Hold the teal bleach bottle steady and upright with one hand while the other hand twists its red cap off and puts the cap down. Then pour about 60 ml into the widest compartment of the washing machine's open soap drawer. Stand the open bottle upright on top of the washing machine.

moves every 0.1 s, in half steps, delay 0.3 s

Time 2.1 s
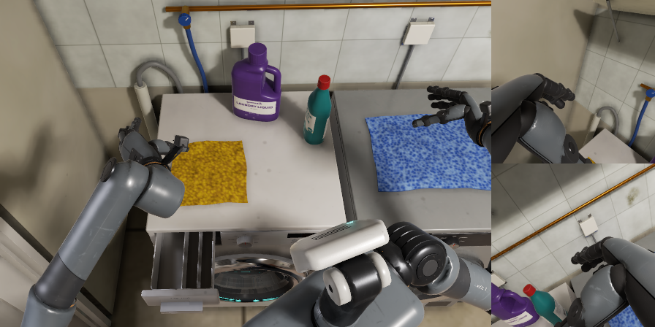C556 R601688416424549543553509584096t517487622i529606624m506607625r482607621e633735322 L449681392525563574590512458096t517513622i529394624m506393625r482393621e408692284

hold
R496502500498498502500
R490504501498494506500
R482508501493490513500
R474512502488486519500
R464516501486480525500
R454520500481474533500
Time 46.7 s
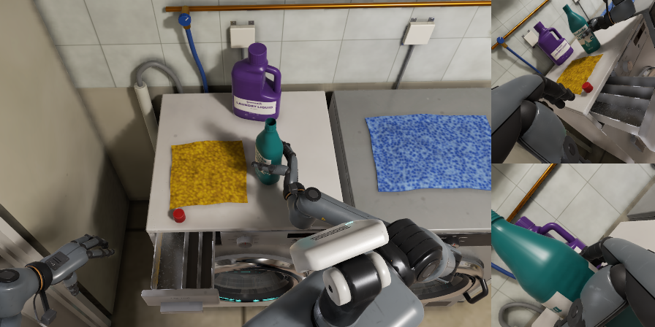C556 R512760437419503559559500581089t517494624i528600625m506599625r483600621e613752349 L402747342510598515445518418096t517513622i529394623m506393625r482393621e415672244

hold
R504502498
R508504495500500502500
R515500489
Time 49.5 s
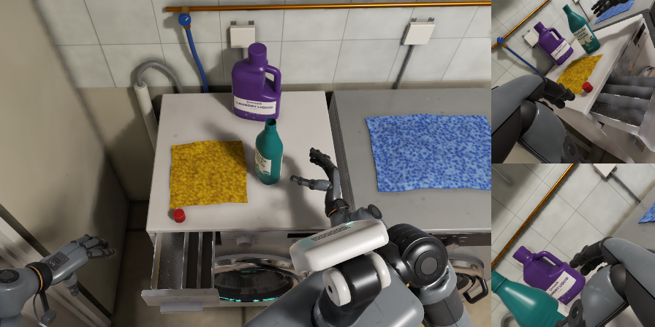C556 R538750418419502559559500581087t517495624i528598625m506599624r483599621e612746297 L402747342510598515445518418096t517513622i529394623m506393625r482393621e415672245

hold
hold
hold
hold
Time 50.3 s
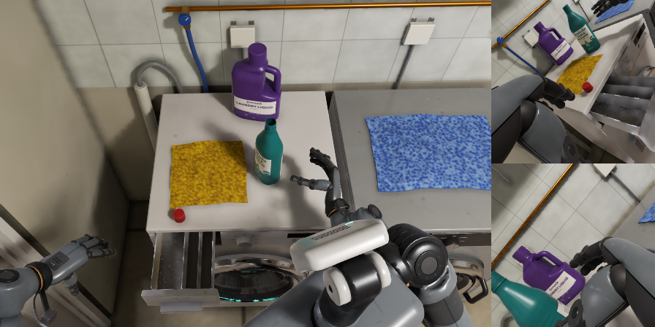C556 R538750418419502559559500581087t517495624i528598625m506599624r483599621e612746297 L402747342510598515445518418096t517513622i529394623m506393625r482393621e415672244

hold
hold
hold
hold
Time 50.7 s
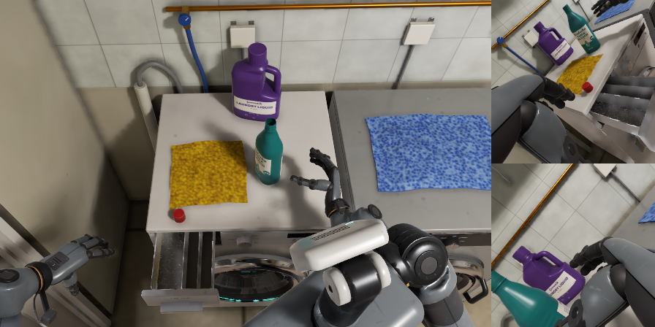C556 R538750418419502559559500581087t517495624i528598625m506599624r483599621e612746297 L402747342510598515445518418096t517513622i529394623m506393625r482393621e415672244

hold
hold
hold
hold
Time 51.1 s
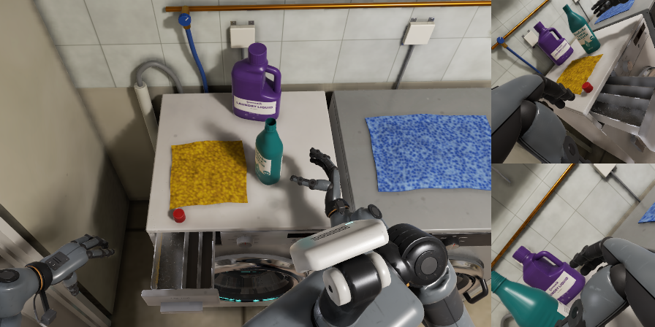C556 R538750418419502559559500581087t517495624i528598625m506599624r483599621e612746297 L402747342510598515445518418096t517513622i529394623m506393625r482393621e415672244

hold
hold
hold
hold
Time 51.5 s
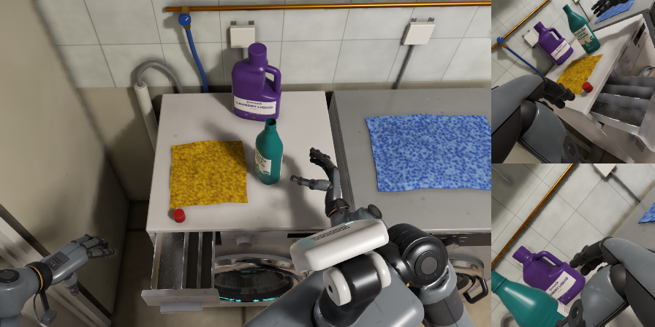C556 R538750418419502559559500581087t517495624i528598625m506599624r483599621e612746297 L402747342510598515445518418096t517513622i529394623m506393625r482393621e415672244

hold
hold
hold
hold
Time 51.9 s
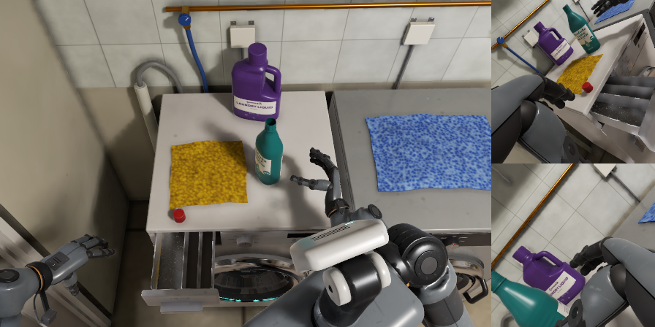C556 R538750418419502559559500581087t517495624i528598625m506599624r483599621e612746297 L402747342510598515445518418096t517513622i529394623m506393625r482393621e415672244

hold
hold
hold
hold
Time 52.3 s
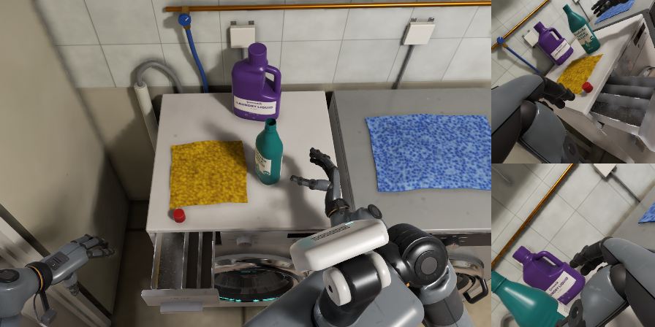C556 R538750418419502559559500581087t517495624i528598625m506599624r483599621e612746297 L402747342510598515445518418096t517513622i529394623m506393625r482393621e415672244

hold
hold
hold
hold
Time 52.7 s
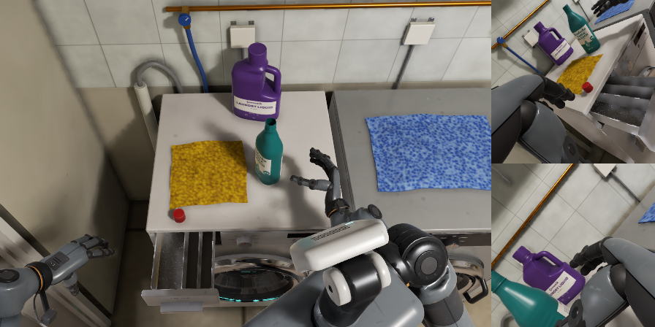C556 R538750418419502559559500581087t517495624i528598625m506599624r483599621e612746297 L402747342510598515445518418096t517513622i529394623m506393625r482393621e415672244

hold
hold
hold
hold
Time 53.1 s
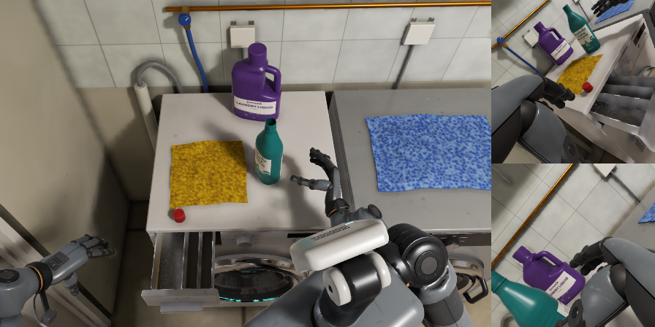C556 R538750418419502559559500581087t517495624i528598625m506599624r483599621e612746297 L402747342510598515445518418096t517513622i529394623m506393625r482393621e415672244

hold
hold
hold
hold
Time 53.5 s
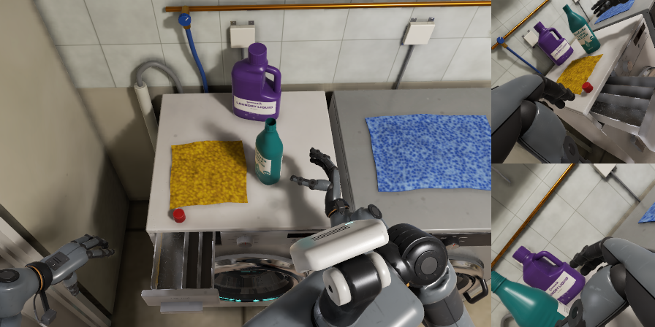C556 R538750418419502559559500581087t517495624i528598625m506599624r483599621e612746297 L402747342510598515445518418096t517513622i529394623m506393625r482393621e415672244

hold
hold
hold
hold
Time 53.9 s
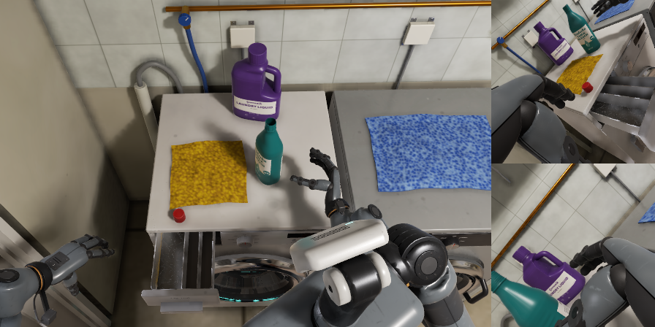C556 R538750418419502559559500581087t517495624i528598625m506599624r483599621e612746297 L402747342510598515445518418096t517513622i529394623m506393625r482393621e415672244

hold
hold
hold
hold
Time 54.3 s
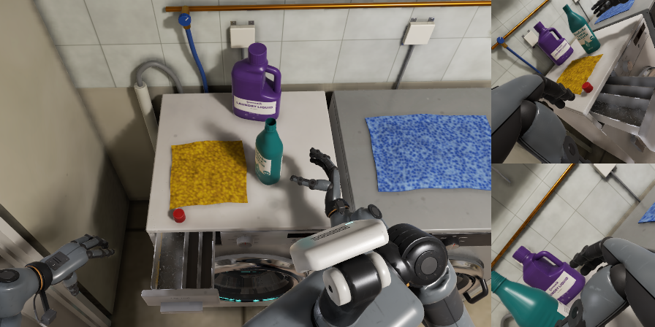C556 R538750418419502559559500581087t517495624i528598625m506599624r483599621e612746297 L402747342510598515445518418096t517513622i529394623m506393625r482393621e415672244

hold
hold
hold
hold
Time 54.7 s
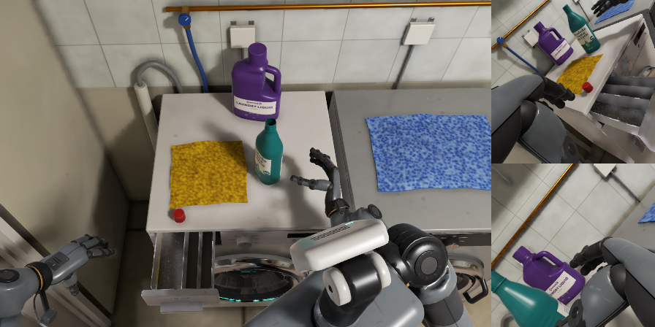C556 R538750418419502559559500581087t517495624i528598625m506599624r483599621e612746297 L402747342510598515445518418096t517513622i529394623m506393625r482393621e415672244

hold
hold
hold
hold
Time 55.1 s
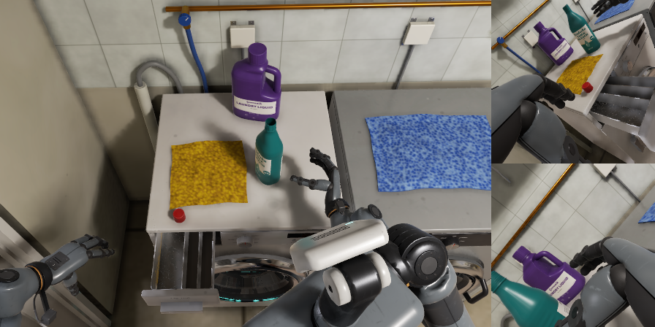C556 R538750418419502559559500581087t517495624i528598625m506599624r483599621e612746297 L402747342510598515445518418096t517513622i529394623m506393625r482393621e415672244

hold
hold
hold
hold
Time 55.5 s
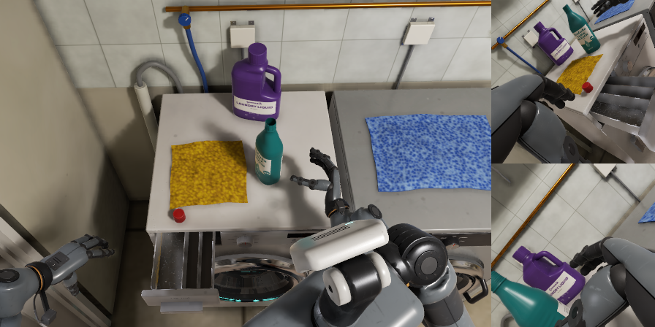C556 R538750418419502559559500581087t517495624i528598625m506599624r483599621e612746297 L402747342510598515445518418096t517513622i529394623m506393625r482393621e415672244

hold
hold
hold
hold
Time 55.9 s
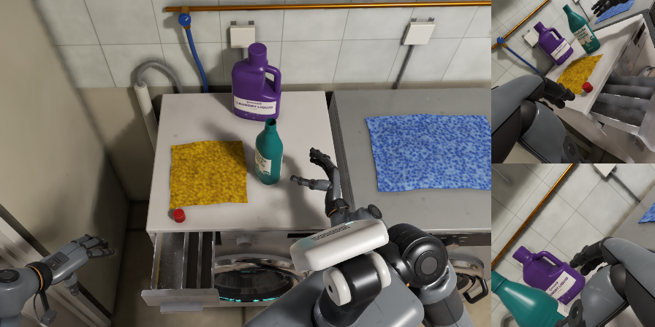C556 R538750418419502559559500581087t517495624i528598625m506599624r483599621e612746297 L402747342510598515445518418096t517513622i529394623m506393625r482393621e415672244

hold
hold
hold
hold
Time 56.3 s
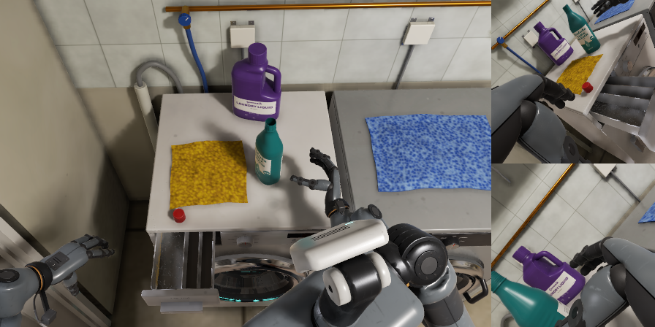C556 R538750418419502559559500581087t517495624i528598625m506599624r483599621e612746297 L402747342510598515445518418096t517513622i529394623m506393625r482393621e415672244

hold
hold
hold
hold
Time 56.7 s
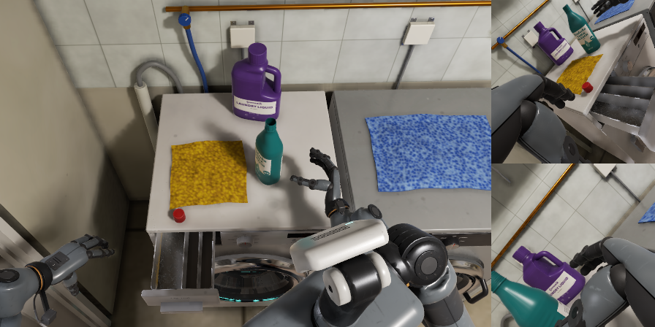C556 R538750418419502559559500581087t517495624i528598625m506599624r483599621e612746297 L402747342510598515445518418096t517513622i529394623m506393625r482393621e415672244

hold
hold
hold
hold
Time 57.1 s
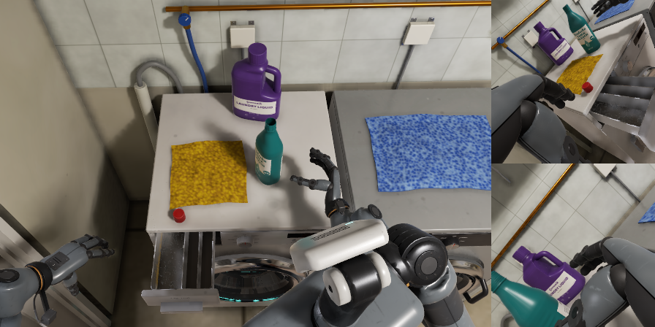C556 R538750418419502559559500581087t517495624i528598625m506599624r483599621e612746297 L402747342510598515445518418096t517513622i529394623m506393625r482393621e415672244

hold
hold
hold
hold
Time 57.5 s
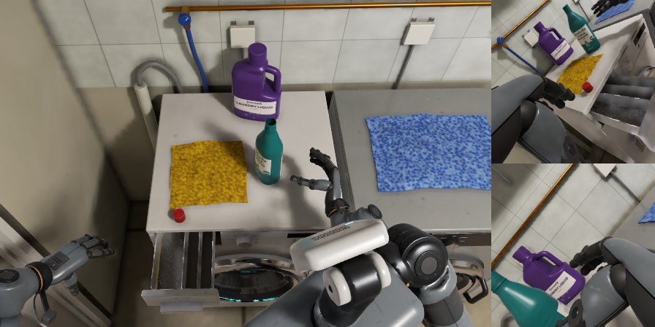C556 R538750418419502559559500581087t517495624i528598625m506599624r483599621e612746297 L402747342510598515445518418096t517513622i529394623m506393625r482393621e415672244

hold
hold
hold
hold
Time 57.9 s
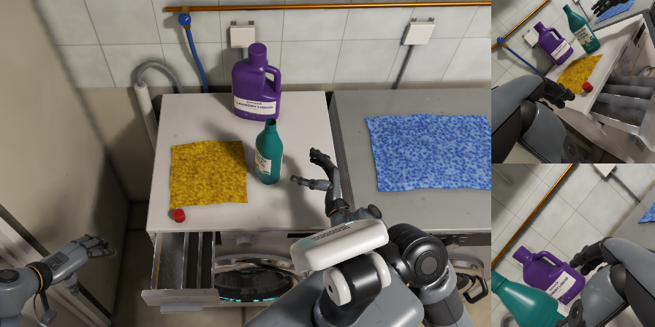C556 R538750418419502559559500581087t517495624i528598625m506599624r483599621e612746297 L402747342510598515445518418096t517513622i529394623m506393625r482393621e415672244

hold
hold
hold
hold
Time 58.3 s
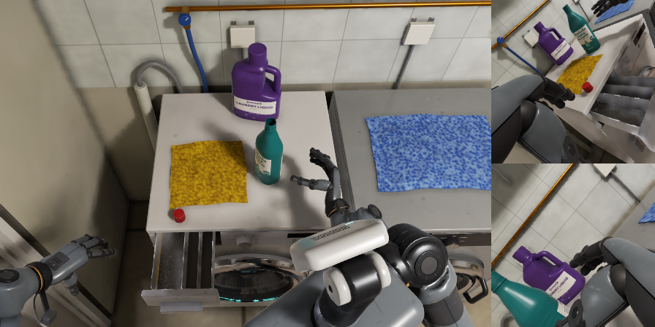C556 R538750418419502559559500581087t517495624i528598625m506599624r483599621e612746297 L402747342510598515445518418096t517513622i529394623m506393625r482393621e415672244

hold
hold
hold
hold
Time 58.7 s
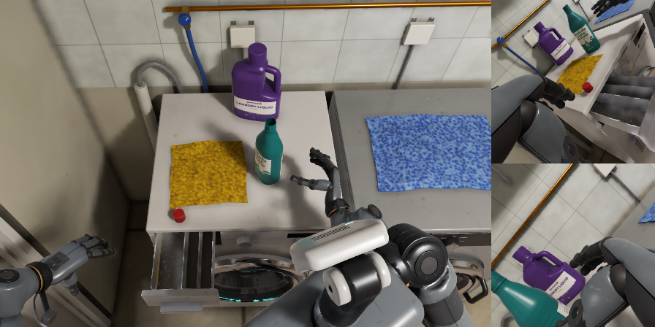C556 R538750418419502559559500581087t517495624i528598625m506599624r483599621e612746297 L402747342510598515445518418096t517513622i529394623m506393625r482393621e415672244

hold
hold
hold
hold
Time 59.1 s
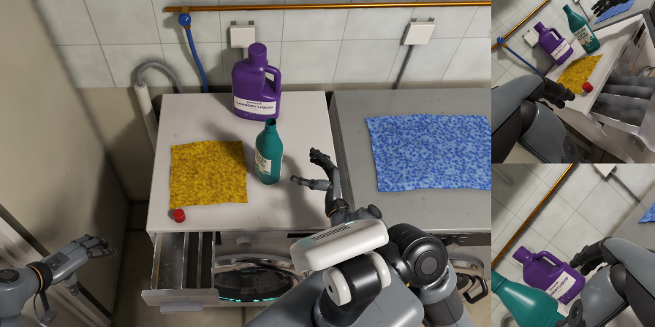C556 R538750418419502559559500581087t517495624i528598625m506599624r483599621e612746297 L402747342510598515445518418096t517513622i529394623m506393625r482393621e415672244

hold
hold
hold
hold
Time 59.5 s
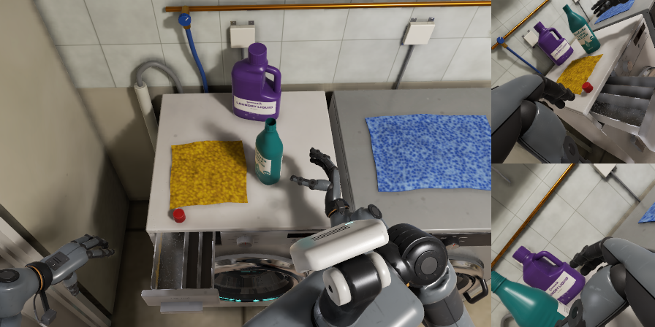C556 R538750418419502559559500581087t517495624i528598625m506599624r483599621e612746297 L402747342510598515445518418096t517513622i529394623m506393625r482393621e415672244

hold
hold
hold
hold
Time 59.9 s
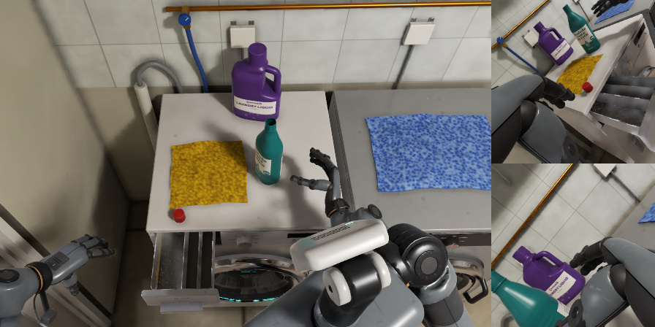C556 R538750418419502559559500581087t517495624i528598625m506599624r483599621e612746297 L402747342510598515445518418096t517513622i529394623m506393625r482393621e415672244

hold
hold
hold
hold
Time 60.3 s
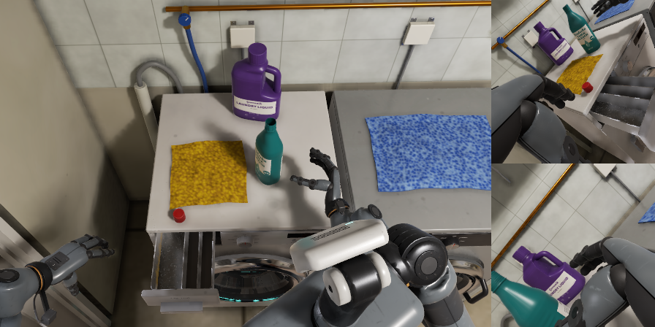C556 R538750418419502559559500581087t517495624i528598625m506599624r483599621e612746297 L402747342510598515445518418096t517513622i529394623m506393625r482393621e415672244

hold
hold
hold
hold
